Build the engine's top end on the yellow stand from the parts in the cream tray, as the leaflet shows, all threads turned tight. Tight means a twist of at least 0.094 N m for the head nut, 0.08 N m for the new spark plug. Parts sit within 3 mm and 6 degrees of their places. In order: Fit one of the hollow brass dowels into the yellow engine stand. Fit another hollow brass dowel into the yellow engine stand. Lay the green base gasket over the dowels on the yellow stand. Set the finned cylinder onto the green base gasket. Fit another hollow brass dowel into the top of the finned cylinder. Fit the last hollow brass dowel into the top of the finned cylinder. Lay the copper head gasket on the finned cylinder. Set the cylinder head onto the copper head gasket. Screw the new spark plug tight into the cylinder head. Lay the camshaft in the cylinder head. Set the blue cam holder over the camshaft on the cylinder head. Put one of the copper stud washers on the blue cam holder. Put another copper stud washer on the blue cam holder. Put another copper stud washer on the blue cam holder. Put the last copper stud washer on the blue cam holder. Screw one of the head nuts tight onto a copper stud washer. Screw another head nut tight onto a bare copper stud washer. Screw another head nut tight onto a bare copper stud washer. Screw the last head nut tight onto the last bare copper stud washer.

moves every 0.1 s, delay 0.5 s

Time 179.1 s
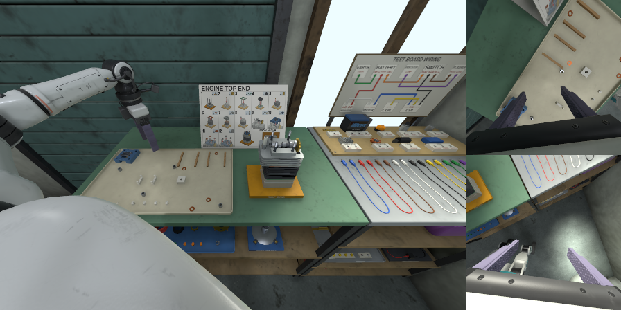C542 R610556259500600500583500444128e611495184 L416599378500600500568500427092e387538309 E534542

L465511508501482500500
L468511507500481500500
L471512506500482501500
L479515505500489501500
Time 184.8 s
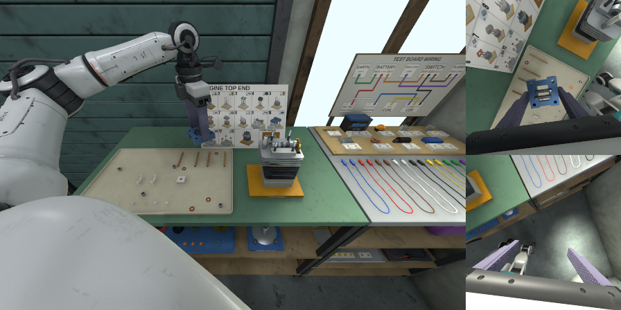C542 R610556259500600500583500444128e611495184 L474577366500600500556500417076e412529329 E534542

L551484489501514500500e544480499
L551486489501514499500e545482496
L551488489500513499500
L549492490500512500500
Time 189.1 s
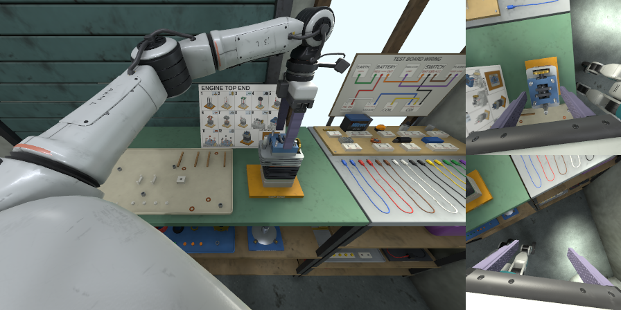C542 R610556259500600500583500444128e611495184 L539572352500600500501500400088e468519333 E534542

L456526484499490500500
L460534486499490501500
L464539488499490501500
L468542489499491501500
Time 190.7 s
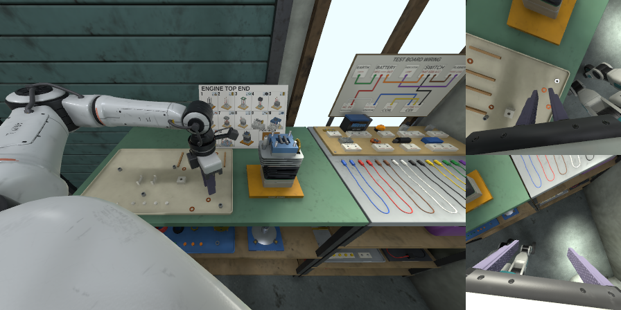C542 R610556259500600500583500444128e611495184 L479614332500600500549500413028e405538326 E534542

hold
hold
hold
L501508499
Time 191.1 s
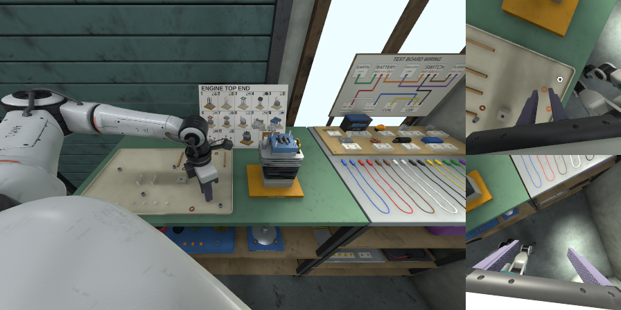C542 R610556259500600500583500444128e611495184 L477620331500600500550500414028e404539325 E534542

L502516498
L501516498
L500512499
L500507500
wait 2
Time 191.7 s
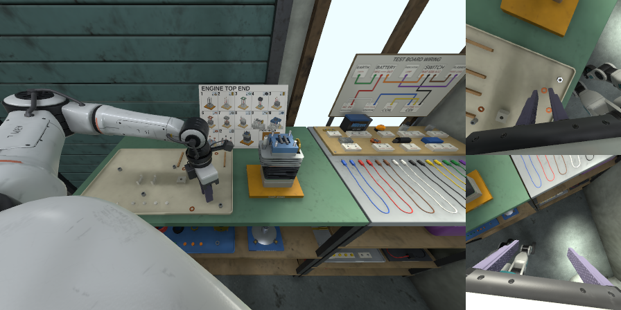C542 R610556259500600500583500444128e611495184 L478621331500600500550500414028e404540325 E534542

L500501500500500500472
hold
hold
hold
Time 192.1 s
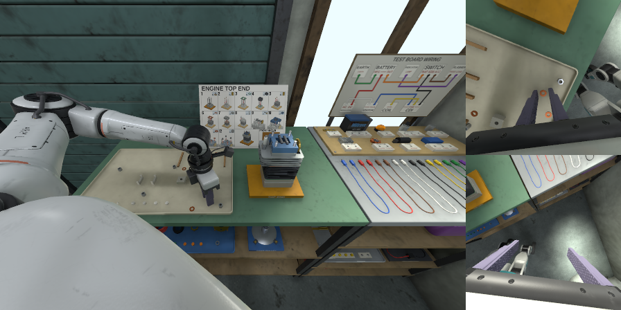C542 R610556259500600500583500444128e611495184 L478627330500600500550500414028e405541326 E534542

hold
hold
hold
hold
L500489500
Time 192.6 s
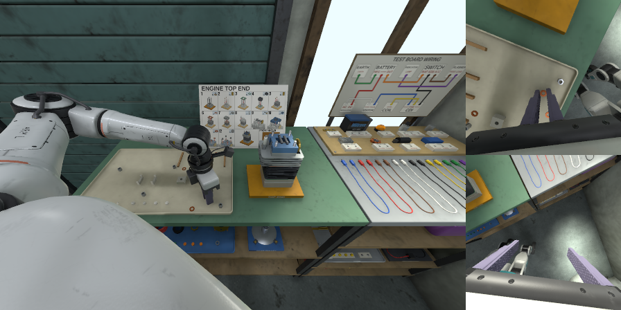C542 R610556259500600500583500444128e611495184 L478626330500600500550500414017e405541326 E534542

L501476500
L506465502
L514459504
L523457506
L530458508e528482515
L532458509e531478514
L533458509e532479512
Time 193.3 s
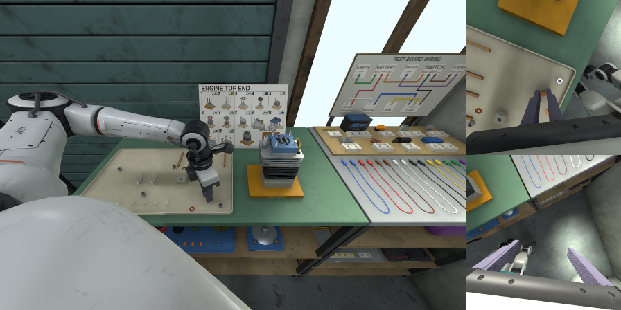C542 R610556259500600500583500444128e611495184 L478621330500600500550500414017e404540325 E534542

L533458509e533481510
L533459509
L534460509
L535461509
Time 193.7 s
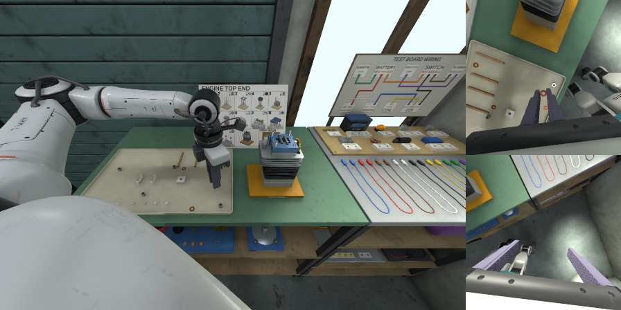C542 R610556259500600500583500444128e611495184 L487603333500600500550500414017e412534330 E534542

L538463510
L541469511
L544480512
L543492512
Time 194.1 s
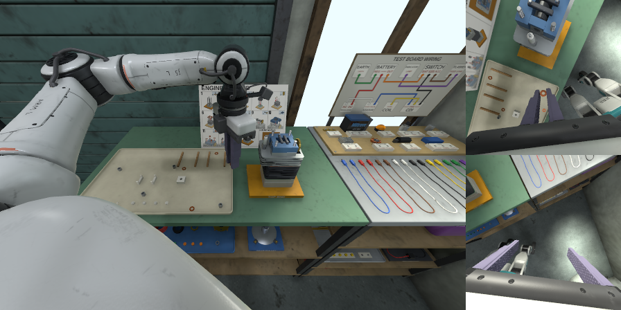C542 R610555259500600500583500444128e611495184 L502584337500600500550500414017e427525334 E534542

L532504510
L518512507501499499500
L507510504
hold
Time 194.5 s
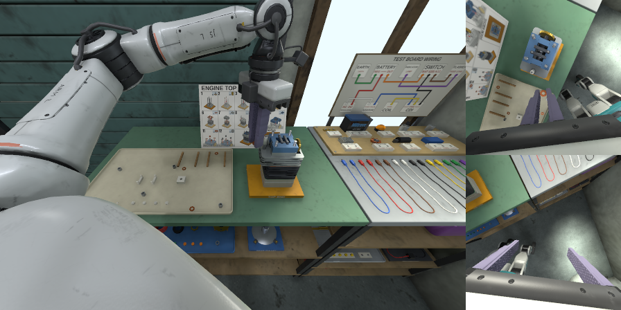C542 R610555259500600500583500444128e611495184 L519568341500600499550500414017e446517335 E534542

hold
hold
hold
L500503500
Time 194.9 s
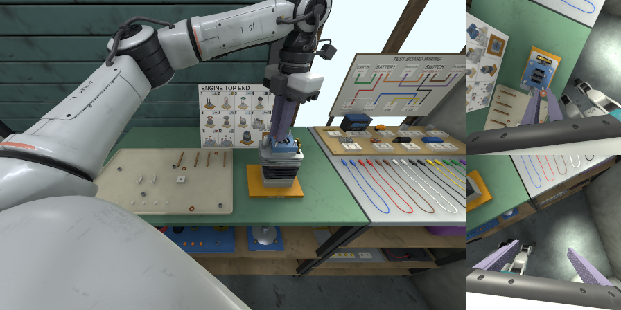C542 R610556259500600500583500444128e610495184 L533568345499600500551500414017e460516334 E534542

L500507500
L500508500
L500506500500501500500
L500503500
hold
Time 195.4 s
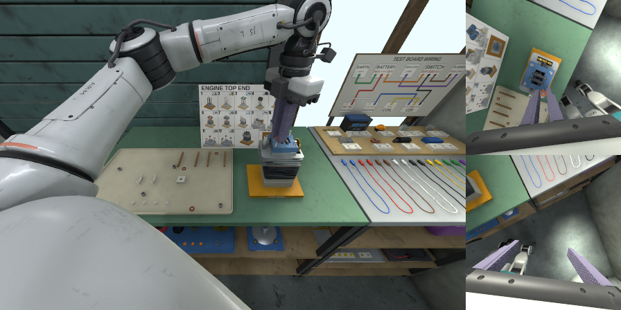C542 R610556259500600500583500444128e611495184 L533569345500600500551500414017e460517334 E534542

hold
L500504500
L500508500
L500508500
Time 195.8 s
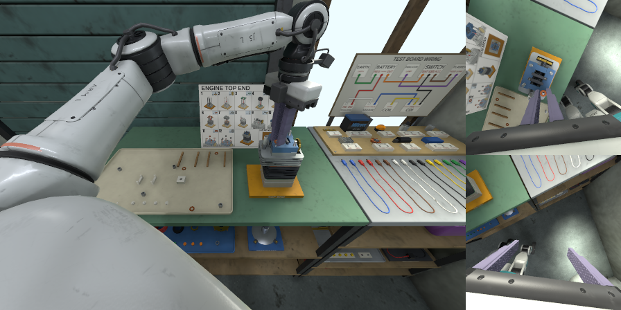C542 R610556259500600500583500444128e611495184 L533572345500600500550500414017e460518334 E534542

L500506500
L500504500
hold
hold
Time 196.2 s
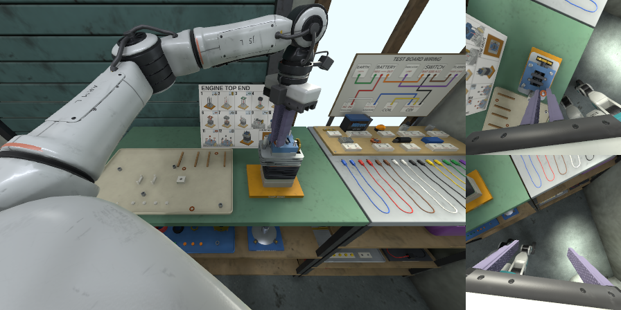C542 R610556259500600500583500444128e611495184 L533573345500600500550500414017e460518335 E534542

L500501500500500500510
L500501500500500500509
hold
hold
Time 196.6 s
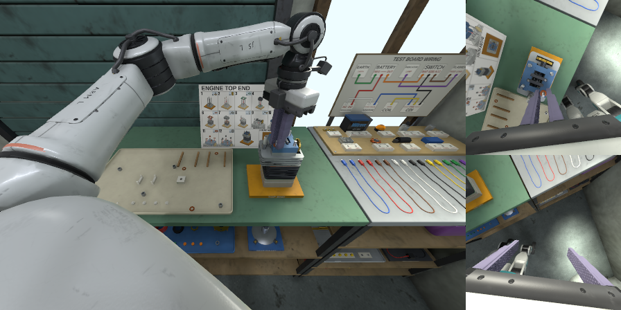C542 R610556259500600500583500444128e611495184 L533575345500600500550500413017e460520335 E534542

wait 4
L500489500
L497478501500500501503
L483475504500502500500
L467481508500505500500
L456496512500506500500
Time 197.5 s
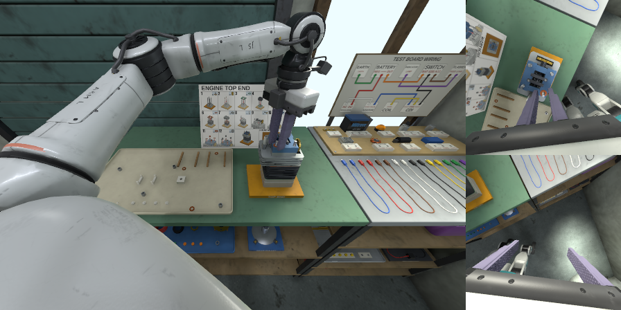C542 R610556259500600500583500444128e611495184 L533575346500600500550500414026e460520335 E534542

L452511513500506500500e454507503
L453521513499507500500
L454525512499509501500
L455529512500509501500
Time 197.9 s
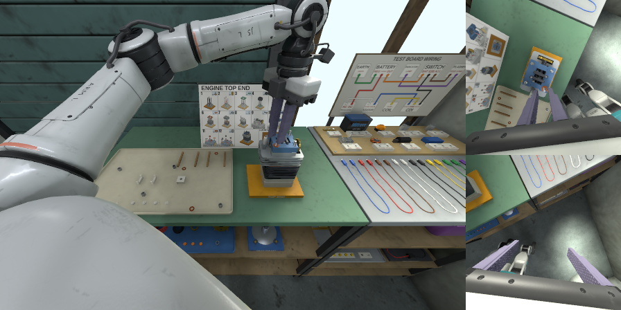C542 R610556259500600500583500444128e610495184 L532569346500600500550500413026e458517334 E534542

L456530512500508501500
L457531511500508500500
L458531511500508500500
L457531511500507501500
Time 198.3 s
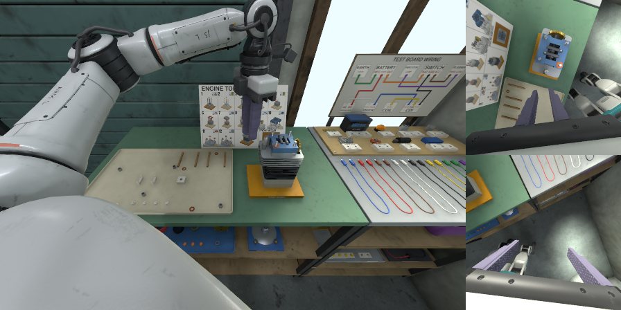C542 R610556259500600500583500444128e611495184 L510571352500600500540500408029e438520336 E534542

L457531511499507501500
L458531511500508500500
L458531512500508500500
L457530511500507500500
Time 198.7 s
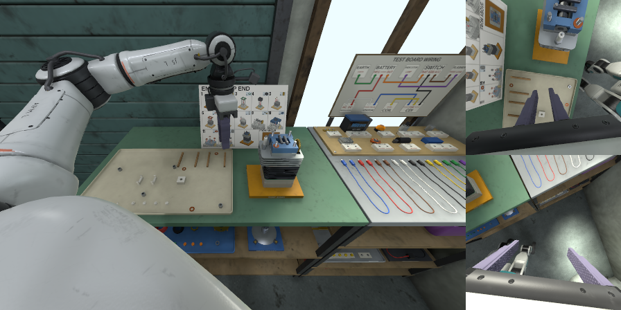C542 R610556259500600500583500444128e611495184 L491584357500600500528500404029e420528333 E534542

L457530511500507500500
L461529510500508500500
L465528510500507501500
L476525507500504501500
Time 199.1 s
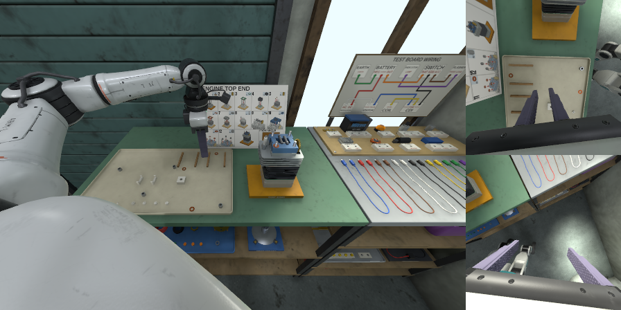C542 R610556259500600500583500444128e611495184 L472598362500600500516500401029e406535326 E534542

L488521503
L496512501501501500500
hold
hold
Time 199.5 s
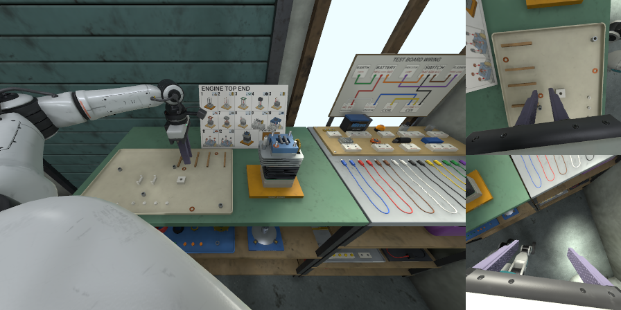C542 R610556259500600500583500444128e611495184 L453611366500600499504499400029e396539319 E534542

hold
hold
L500500500
hold
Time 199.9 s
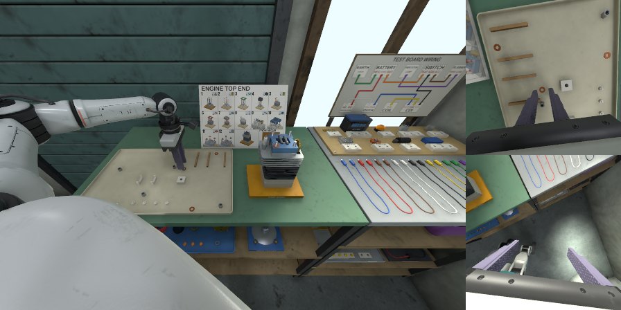C542 R610556259500600500583500444128e611495184 L446620368500600500500500400029e394540317 E534542

hold
L500508501
L501516502
L501517502
L500512501
L500506500
hold
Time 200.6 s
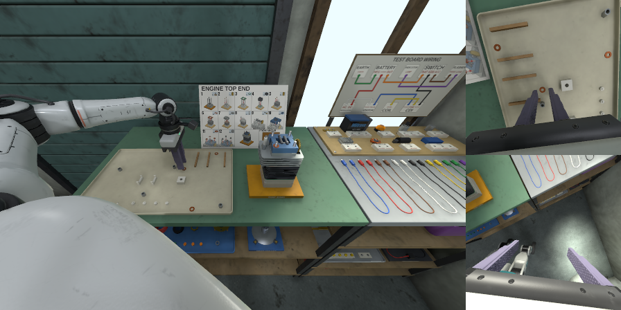C542 R610556259500600500583500444128e611495184 L446621368500600500500500400029e394540317 E534542

L500502500500500500471
hold
hold
hold
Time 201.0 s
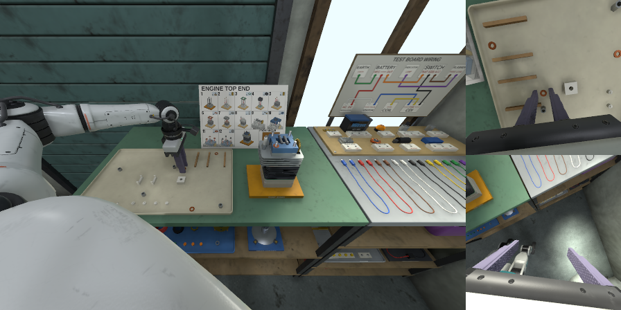C542 R610556259500600500583500444128e611495184 L447627369500600500500500400029e395541318 E534542

hold
hold
hold
hold
L500489500
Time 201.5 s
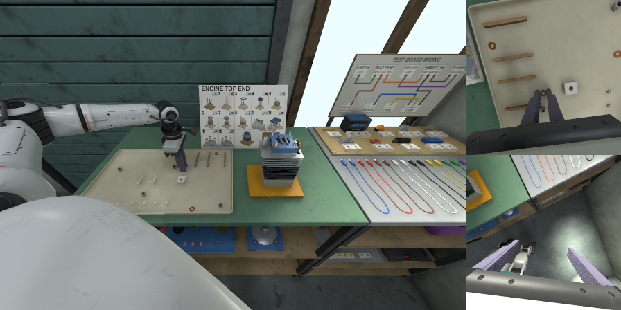C542 R610556259500600500583500444128e611495184 L447627369500600500500500400017e395541318 E534542

L500476500
L502464500
L506458499
Re500501500 L518459498e507490507
L532464497499502500500
L541467496499503500500
L545471495500503500500
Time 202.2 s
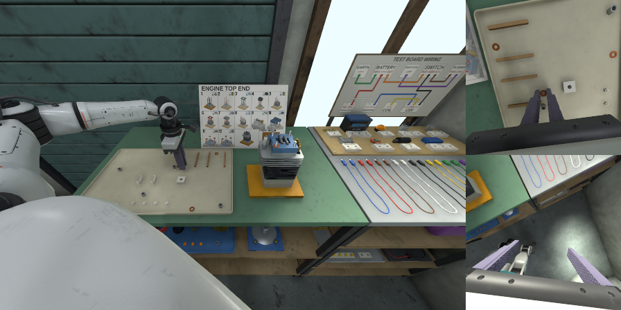C542 R610556259500600500583500444128e611495184 L447622369500600500500500400017e394541317 E534542

L547472495500503500500
L547472495
L547471495500502499500
L547471495500503499500
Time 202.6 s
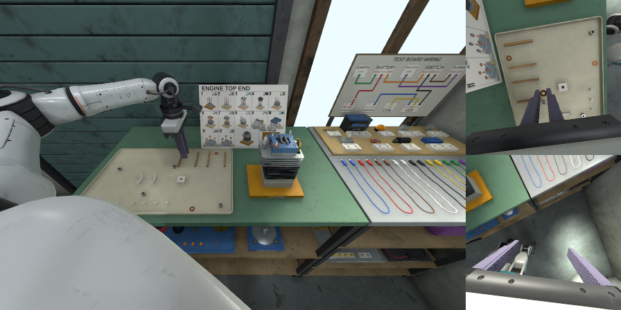C542 R610556259500600500583500444128e611495184 L455604368500600500499500400017e397537320 E534542

L547471495500503500500e540481513
L547472495500503500500
L547473495501503500500
L548474495501503500500
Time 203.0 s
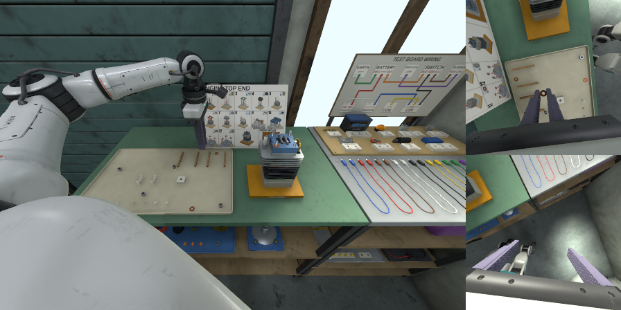C542 R610556259500600500583500444128e611495184 L475591366500600500495500400017e411532329 E534542

L549476495500503499500
L550479495500503499500
L550486495500503500500
L547495495501502500500
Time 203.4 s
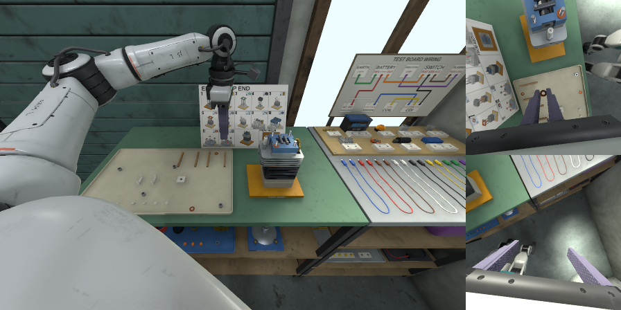C542 R610556259500600500583500444128e611495184 L496578364500600499491499400017e428525335 E534542

L535505497501501499500
L520511499501501499500
L508509500
hold
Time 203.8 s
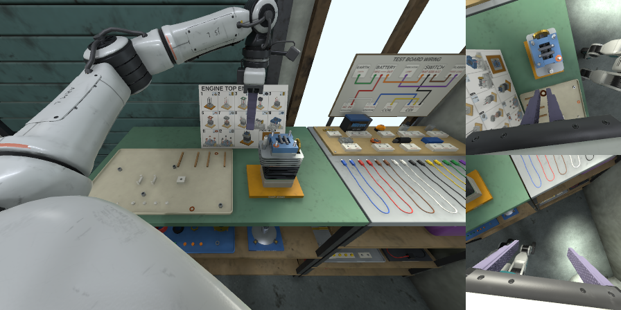C542 R610556259500600500583500444128e611495184 L517568362500600499486499401017e449519336 E534542

hold
hold
hold
L499503499
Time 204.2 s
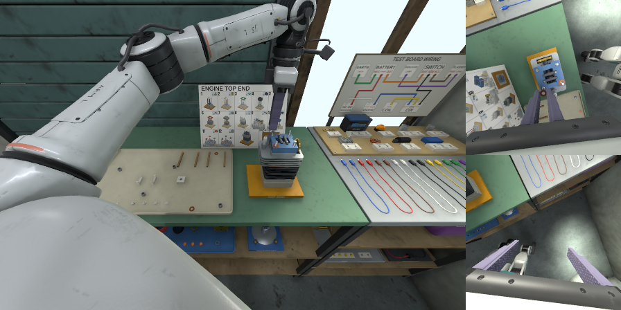C542 R610556259500600500583500444128e611495184 L533568360500600500484500401017e465518334 E534542

L499506498499501500500
L499507499
L500506500500500500500
L500504500
hold
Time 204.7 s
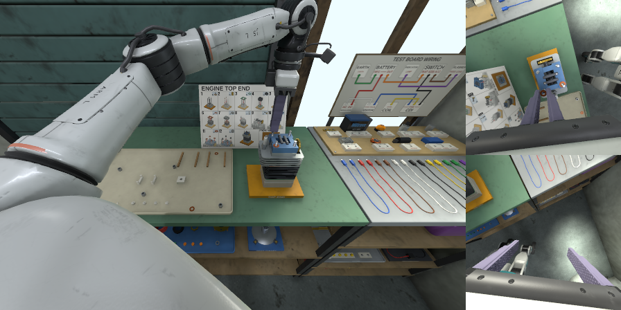C542 R610556259500600500583500444128e611495184 L533569360500600500484500401017e465519334 E534542

hold
L500504500
L500508500
L500508500
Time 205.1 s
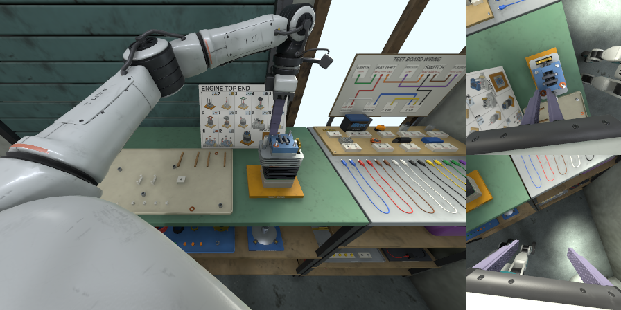C542 R610556259500600500583500444128e611495184 L533572359500600500483500401017e464520334 E534542

L500506500
L500503500
hold
hold
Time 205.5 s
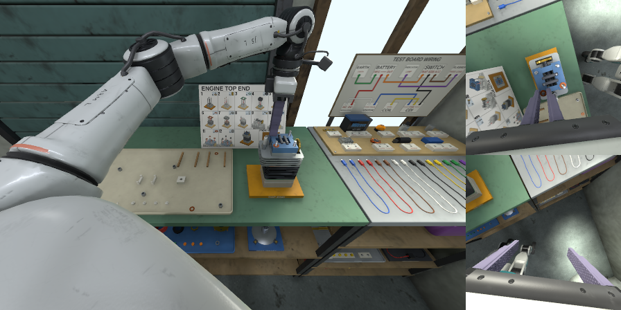C542 R610556259500600500583500444128e611495184 L533573359500600500483500401017e464521334 E534542

L500502500500500500510
L500502500500500500509
hold
hold
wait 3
